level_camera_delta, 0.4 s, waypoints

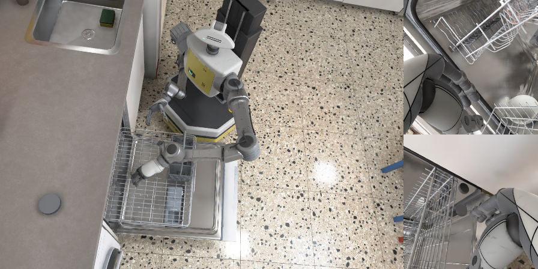R -24 1731 868, 14 10 -99, -91 40 -9, 104, tips 9 -10 133, 25 112 135, 6 113 135, -11 113 131. L -92 1498 433, -39 87 -30, 70 49 52, 21, tips 15 -32 134, 25 -69 136, 7 -69 136, -11 -69 131. Camera 1769, 13 90 41, 99 -14 0

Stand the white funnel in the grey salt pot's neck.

R500500500i500500500m500500500r500500500 L508496502500501501501t500500500i500500500r500500500
